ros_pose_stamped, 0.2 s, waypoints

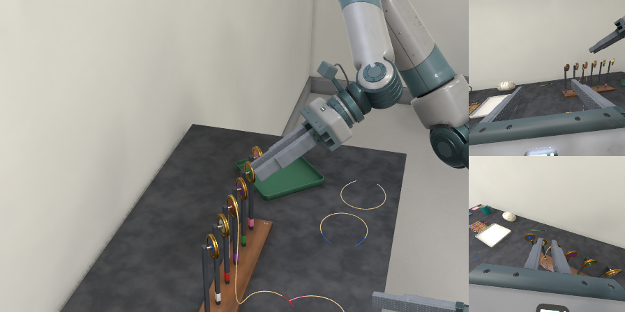R 552 -316 290, 81 -27 -53, -44 -87 -21, 24. L 628 41 228, 54 -84 -10, -84 -54 5, 128. Camera 1174 488 964, -49 -69 -54, -81 58 -1
right_pose: {position: {x: 0.5518, y: -0.3157, z: 0.2901}, orientation: {x: 0.837, y: -0.250, z: 0.487, w: 0.018}}
right_gripper: {position: 0.0239}
left_pose: {position: {x: 0.6281, y: 0.0412, z: 0.2279}, orientation: {x: 0.659, y: -0.341, z: 0.581, w: 0.335}}
left_gripper: {position: 0.1280}

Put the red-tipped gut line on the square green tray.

right_pose: {position: {x: 0.5611, y: -0.2850, z: 0.2348}, orientation: {x: 0.818, y: -0.352, z: 0.451, w: 0.054}}
left_pose: {position: {x: 0.6280, y: 0.0408, z: 0.2278}, orientation: {x: 0.658, y: -0.342, z: 0.581, w: 0.336}}
